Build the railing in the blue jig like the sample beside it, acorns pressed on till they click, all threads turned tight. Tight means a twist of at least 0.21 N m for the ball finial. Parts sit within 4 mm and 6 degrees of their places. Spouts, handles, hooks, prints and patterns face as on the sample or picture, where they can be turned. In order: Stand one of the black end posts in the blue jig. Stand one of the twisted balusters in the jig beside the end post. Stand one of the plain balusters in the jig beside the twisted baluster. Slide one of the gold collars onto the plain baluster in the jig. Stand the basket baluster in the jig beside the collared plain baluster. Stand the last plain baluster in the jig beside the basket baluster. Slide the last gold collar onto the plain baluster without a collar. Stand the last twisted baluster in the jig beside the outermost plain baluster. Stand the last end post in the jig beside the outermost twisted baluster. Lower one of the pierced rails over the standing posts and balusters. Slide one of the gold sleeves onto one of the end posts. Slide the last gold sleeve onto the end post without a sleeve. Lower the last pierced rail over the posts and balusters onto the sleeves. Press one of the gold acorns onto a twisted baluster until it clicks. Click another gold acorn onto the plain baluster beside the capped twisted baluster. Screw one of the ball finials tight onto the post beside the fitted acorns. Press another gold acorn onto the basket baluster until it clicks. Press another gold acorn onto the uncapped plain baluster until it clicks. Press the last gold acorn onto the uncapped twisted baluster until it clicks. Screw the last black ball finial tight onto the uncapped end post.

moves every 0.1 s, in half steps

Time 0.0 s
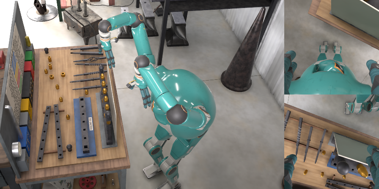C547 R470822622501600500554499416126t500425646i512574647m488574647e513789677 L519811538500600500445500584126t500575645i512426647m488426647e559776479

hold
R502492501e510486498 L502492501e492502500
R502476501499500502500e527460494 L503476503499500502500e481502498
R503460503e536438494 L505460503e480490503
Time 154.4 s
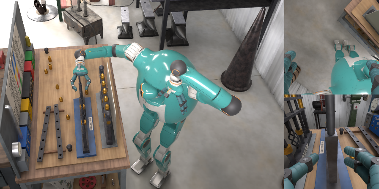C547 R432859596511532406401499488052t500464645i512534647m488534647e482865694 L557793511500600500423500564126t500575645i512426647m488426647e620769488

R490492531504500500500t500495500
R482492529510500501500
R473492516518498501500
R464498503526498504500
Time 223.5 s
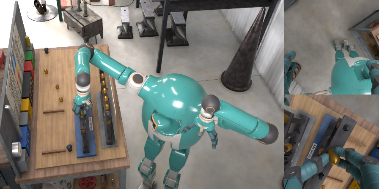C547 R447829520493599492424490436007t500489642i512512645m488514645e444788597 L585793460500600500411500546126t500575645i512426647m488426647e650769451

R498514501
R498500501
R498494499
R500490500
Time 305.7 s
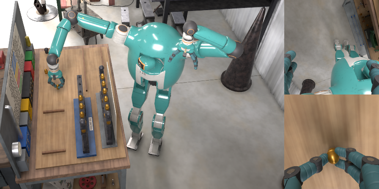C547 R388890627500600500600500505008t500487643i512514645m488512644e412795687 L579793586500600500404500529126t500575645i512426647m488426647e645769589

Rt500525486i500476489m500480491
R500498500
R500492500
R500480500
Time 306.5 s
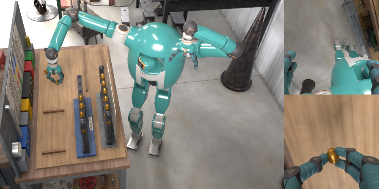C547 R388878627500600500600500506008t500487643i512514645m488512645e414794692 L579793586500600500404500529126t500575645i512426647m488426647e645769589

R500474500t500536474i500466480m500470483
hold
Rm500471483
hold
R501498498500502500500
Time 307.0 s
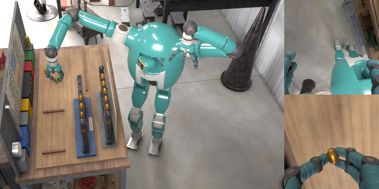C547 R388876627500600500600500505008t500487643i512513645m488511645e414794693 L579793586500600500404500529126t500575645i512426647m488426647e645769589

R505490494
R511480483500502500500
R520464465500504500500
R530448450501506498500
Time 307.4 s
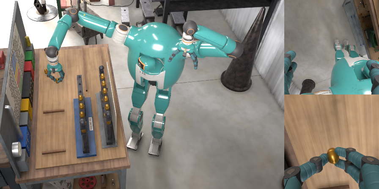C547 R391870621500600500600500503008t500487643i512513645m488511645e414793691 L579793586500600500404500529126t500575645i512426647m488426647e645769589

R537436440501508498500
R543430434501510498500
R544426432501510498500
R544426432501510498500e505476442
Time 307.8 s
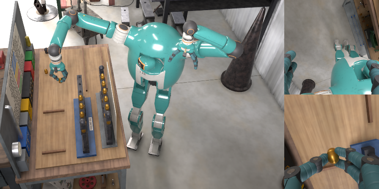C547 R400854607501600501600499496008t500487643i512513645m488511645e413791681 L579793586500600500404500529126t500575645i512426647m488426647e645769589

R542428432501508498500
R542426432501508498500
R544426432501510498500
R547428430499510497500
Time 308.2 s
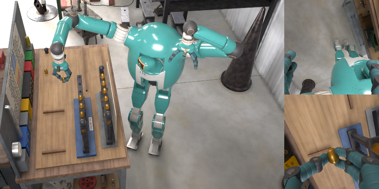C547 R410838592502600502599498489008t500487643i512513645m488511645e415785667 L579793586500600500404500529126t500575645i512426647m488426647e645769589

R550434429499512497500
R553440428499514497500
R558446426499516497500e534472430
R562452426498516495500t500535475e538472430
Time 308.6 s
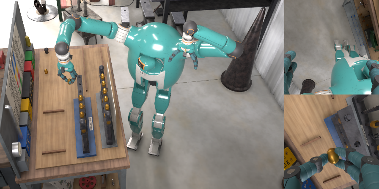C547 R422825576505600501597495478008t500487643i512513645m488511645e421779652 L579793586500600500404500529126t500575645i512426647m488426647e645769589

R562456428498516495500e542476432
R558464431497516496500
R550470442497514496500
R537488458499510497500
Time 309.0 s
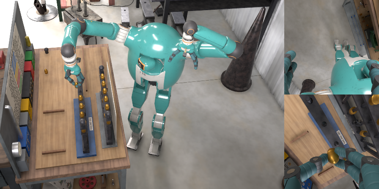C547 R433818564508600500595492469008t500487643i512513645m488511645e430775637 L579793586500600500404500529126t500575645i512426647m488426647e645769589

R521502477499506497500
R507508490
hold
hold
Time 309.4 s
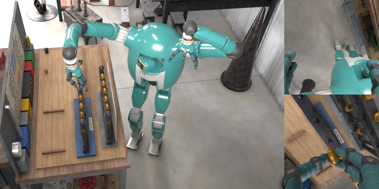C547 R436819561509600499594491466008t500487643i512513645m488511645e432776634 L579793586500600500404500529126t500575645i512426647m488426647e645769589

hold
R504508506
R504516513
R504518518
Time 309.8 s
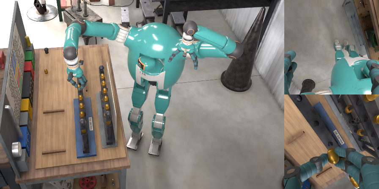C547 R437822562509600499594491466008t500487643i512513645m488511645e430776636 L579793586500600500404500529126t500575645i512426647m488426647e645769589

R503516517
R502514510
R501514503t500535476i500465479
R500514500
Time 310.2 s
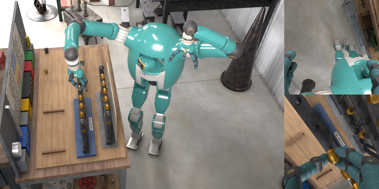C547 R437825564509600499594491466008t500487643i512513645m488511645e428777639 L579793586500600500404500529126t500575645i512426647m488426647e645769589

R500516500
R500518500
R500516500
R500510500
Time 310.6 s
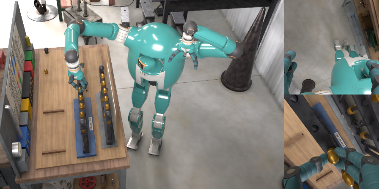C547 R437828564509600499594491466008t500487643i512513645m488511645e427778639 L579793586500600500404500529126t500575645i512426647m488426647e645769589

hold
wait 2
R498512499
R498520499
R500526500
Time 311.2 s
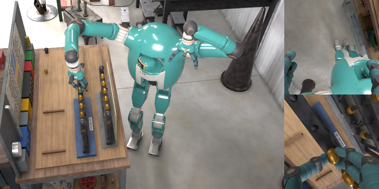C547 R437828564509600498594491466008t500487643i512513645m488511644e427778639 L580793586500600500404500529126t500575645i512426647m488426647e645769589

R498530499t500536474i500467482
R497530501
R496528500503500499500
R496514500
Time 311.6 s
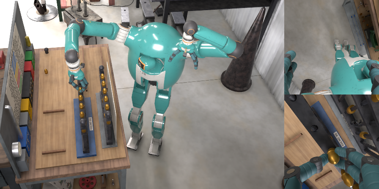C547 R437829564510599498594490466008t500488642i512514645m488511644e427779639 L580793586500600500404500529126t500575645i512426647m488426647e645769589

R496502500
R498494499
R500490500
R502490501
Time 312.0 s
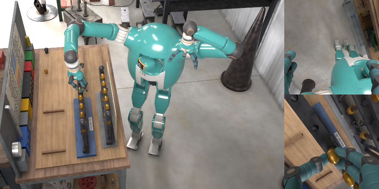C547 R437828564510599499594490466008t500488642i512514646m488511645e427779639 L579793585500600500404500529126t500575645i512426647m488426647e645770588

hold
hold
hold
R502496501t500529482i500474487m500477488
R502500501t500511496i500491497m500492497
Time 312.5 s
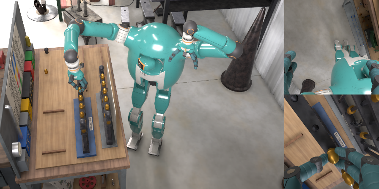C547 R437828564510599499594490466008t500487642i512514646m488512645e427779639 L579793586500600500404500529126t500575645i512426647m488426647e645769589

Rt500499500i500501500m500501500
R500502500t500498500i500502500m500502500
Rt500498499i500502499m500502499
hold
hold
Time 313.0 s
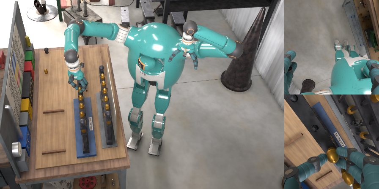C547 R437828564510600499594490466015t500484643i512517646m488515645e427778639 L579793586500600500404500529126t500575645i512426647m488426647e645769589

hold
R500494500t500496501i500506501m500506501
R500484500t500484502i500517501m500519502
R500470500t500481503i500519501m500521502
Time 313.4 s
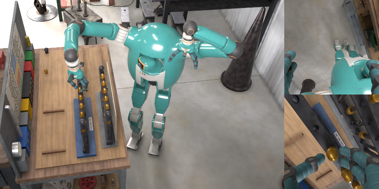C547 R437826564510600499594490466033t500475644i512526646m488525646e427778639 L579793586500600500404500529126t500575645i512426647m488426647e645769589

R496462503i500513500m500515501
R486462513
R475470527501500498500t500497500i500502500
R457488545
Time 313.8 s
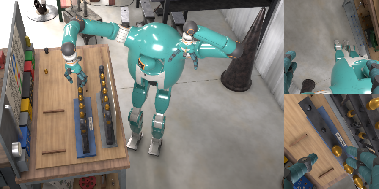C547 R433818568511599499594490466054t500464645i512535646m488535647e427776641 L579793586500600500404500529126t500575645i512426647m488426647e645769589

R440506559501498498500t500499500e472502555
R430518572502498496500
R426520574502498496500
R423524575503500499500
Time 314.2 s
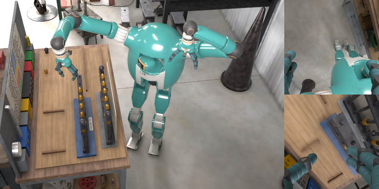C547 R420821582512599500594488467054t500464645i512535647m488535647e421778654 L579793586500600500404500529126t500575645i512426647m488426647e645769589

R424526574502502501500
R422526573501504503500
R422524573502506505500
R423526571501506507500
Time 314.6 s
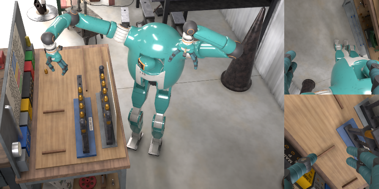C547 R401828599510600500593491464054t500464646i512535647m488535647e416783668 L579793586500600500404500529126t500575645i512426647m488426647e645769589

R425528572500506509500
R431534573500506509500
R438540574501506507500
R446550576500506504500
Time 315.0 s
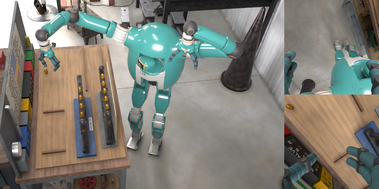C547 R386836615505600499591495460054t500464646i512535647m488535647e414788681 L579793586500600500404500529126t500575645i512426647m488426647e645769589

R455558578501504503500
R460560578501502503500
R463562577501502503500
R463564577501502503500
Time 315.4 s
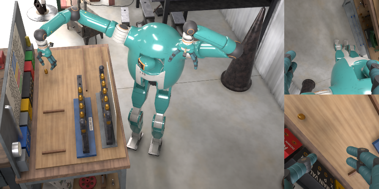C547 R377850633503600499591497458054t500464646i512535647m488535647e415793695 L579793586500600500404500529126t500575645i512426647m488426647e645769589

R462564579501502503500
R461564581501502503500
R461564581501504503500e509518539
R463562577
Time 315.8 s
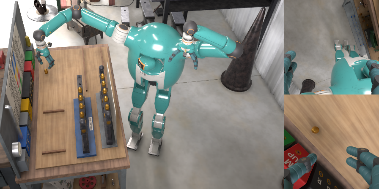C547 R368864650501600500590499456054t500464646i512535647m488535647e417796704 L579793586500600500404500529126t500575645i512426647m488426647e645769589

R464562574501502503500
R470558563
R478550547
R486534527
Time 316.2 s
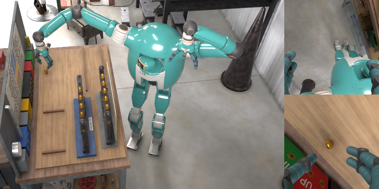C547 R363875661501600500589499455054t500464646i512535647m488535647e418797707 L579793586500600500404500529126t500575645i512426647m488426647e645769589

R494520512499502502500
R498508504
R499502502
hold
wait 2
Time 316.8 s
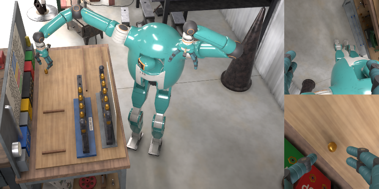C547 R362877663500600499589500454054t500464646i512535647m488535647e418798708 L579793586500600500404500529126t500575645i512426647m488426647e645769589

hold
R501500498
hold
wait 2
R501522498t500508500i500492500m500492500
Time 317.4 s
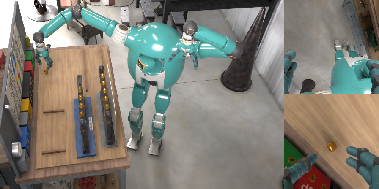C547 R362877663500600499589500454054t500464646i512535647m488535647e418798707 L579793586500600500404500529126t500575645i512426647m488426647e645769589

R502546496t500512500i500488500m500488500
R501552498t500512500i500488500m500488500e489488469
R500546500500498500500t500512500i500488500m500488500
R500532500t500512500i500488500m500488500
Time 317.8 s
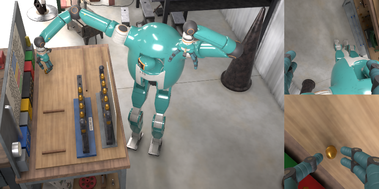C547 R362888662500600500589500454029t500477646i512523647m488523647e416796702 L579793586500600500404500529126t500575645i512426647m488426647e645769589

R500518500t500511500i500488500m500488500
R500508500t500511496i500491497m500492497
Rt500524487i500483492m500483492
Rt500533478i500475486m500477487
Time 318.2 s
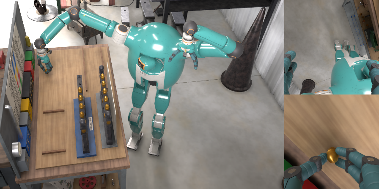C547 R362890662500600500589500455011t500486645i512515646m488512645e416796701 L579793586500600500404500529126t500575645i512426647m488426647e645769589

R500500500t500534475i500471483m500475486
Rt500528481i500474486m500480490
Rt500524486i500476488m500483492
hold
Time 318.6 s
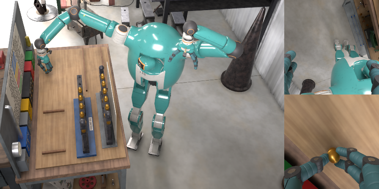C547 R362890662500600500589500455008t500489642i512516646m488512644e416796701 L579793586500600500404500529126t500575645i512426647m488426647e645769589

R500498500
R500490500
R500478500e504492506
R500462500
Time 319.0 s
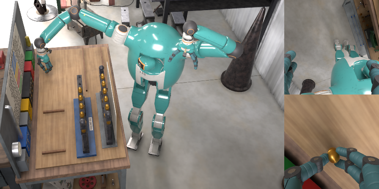C547 R362888662500600500589500455008t500488643i512516646m488512644e416795702 L579793586500600500404500529126t500575645i512426647m488426647e645769589

R502448501
R500446500t500527483i500472485m500480490
R500454500t500531479i500468482m500476487
R500474500t500534475i500466479m500473485
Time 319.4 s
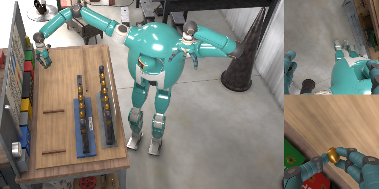C547 R362877663500600500589500455008t500488643i512516646m488511644e418794706 L579793586500600500404500529126t500575645i512426647m488426647e645769589

hold
Rt500534476
Rt500533476
R501498498500502500500
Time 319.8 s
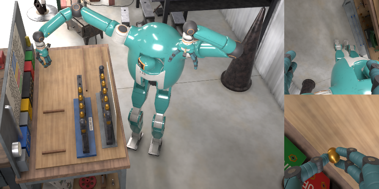C547 R362876663500600500589500455007t500489642i512515646m488511644e418794706 L579793586500600500404500529126t500575645i512426647m488426647e645769589

R506494492
R514488480501502498500
R527476464499506497500
R538466448499510497500
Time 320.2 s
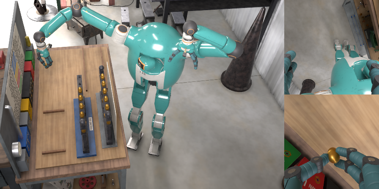C547 R365873658501600500588499452007t500489642i512515646m488511644e418793706 L579793586500600500404500529126t500575645i512426647m488426647e645769589

R550458433497512496500
R555452423497512496500
R556450421498512495500
R558452422498512495500
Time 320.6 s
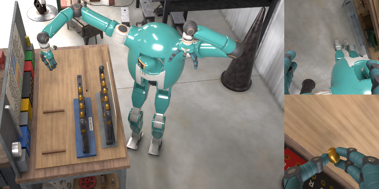C547 R378862641504600498583496444007t500489642i512515646m488511644e418792704 L579793586500600500404500529126t500575645i512426647m488426647e645769589

R558450422496512494500
R558450422496512494500t500533477i500465479m500474486
R558450422498514495500
R558450422498514495500
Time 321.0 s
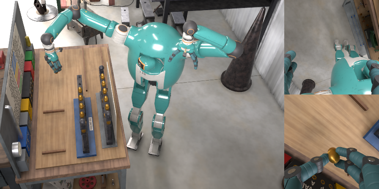C547 R390852626507600496577492437007t500489642i512515646m488511644e415792696 L579793586500600500404500529126t500575645i512426647m488426647e645769589

R559448420497512496500
R559450425497510496500
R561448425499508497500
R562446428499508497500
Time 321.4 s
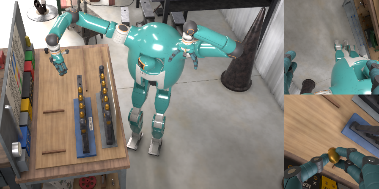C547 R404839607509599495572490431007t500489642i512515646m488511644e413791685 L579793586500600500404500529126t500575645i512426647m488426647e645769589

R562446426498508499500e502482434
R562446426498508499500
R563444429500506500500i500465478
R562446431500506500500
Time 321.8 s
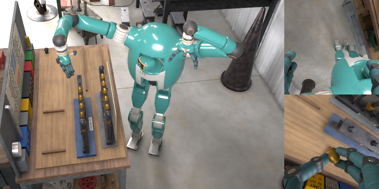C547 R418827592509599494568490427007t500489642i512515645m488511644e414787670 L579793586500600500404500529126t500575645i512426647m488426647e645769589

R562450431498506499500
R559454433498506499500
R548468446500506500500
R533484461500504500500
